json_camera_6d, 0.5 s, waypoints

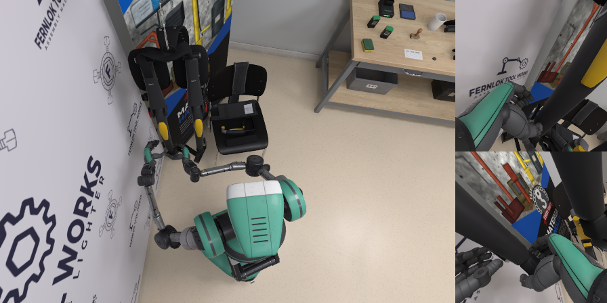R -311 -5 1536, -91 -17 37, 35 -80 49, 49, tips 15 16 124, 21 79 126, 4 79 126, -12 79 122, -27 83 110. L -347 -25 1456, 54 -42 73, 72 67 -15, 49, tips 15 -15 124, 21 -79 125, 4 -79 125, -12 -80 122, -27 -82 109. Base. Camera 2409, 7 -35 -93
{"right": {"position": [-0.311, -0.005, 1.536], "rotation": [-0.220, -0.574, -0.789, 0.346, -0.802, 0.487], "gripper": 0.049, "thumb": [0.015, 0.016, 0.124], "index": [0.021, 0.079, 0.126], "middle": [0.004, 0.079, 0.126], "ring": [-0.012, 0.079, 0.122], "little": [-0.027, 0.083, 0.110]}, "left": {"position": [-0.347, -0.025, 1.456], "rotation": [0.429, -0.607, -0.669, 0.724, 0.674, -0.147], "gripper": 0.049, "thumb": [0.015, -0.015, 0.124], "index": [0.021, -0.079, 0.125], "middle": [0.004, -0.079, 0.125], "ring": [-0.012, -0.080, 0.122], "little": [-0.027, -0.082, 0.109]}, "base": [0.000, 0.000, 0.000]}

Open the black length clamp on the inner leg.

{"right": {"position": [-0.311, -0.006, 1.536], "rotation": [-0.220, -0.575, -0.788, 0.346, -0.801, 0.488], "gripper": 0.023, "thumb": [0.017, 0.045, 0.117], "index": [0.021, 0.062, 0.122], "middle": [0.004, 0.068, 0.123], "ring": [-0.013, 0.069, 0.121], "little": [-0.027, 0.073, 0.109]}, "left": {"position": [-0.347, -0.025, 1.457], "rotation": [0.432, -0.609, -0.666, 0.720, 0.677, -0.151], "gripper": 0.049, "thumb": [0.015, -0.015, 0.124], "index": [0.021, -0.078, 0.126], "middle": [0.004, -0.079, 0.125], "ring": [-0.012, -0.081, 0.122], "little": [-0.027, -0.082, 0.109]}, "base": [0.000, 0.000, 0.000]}
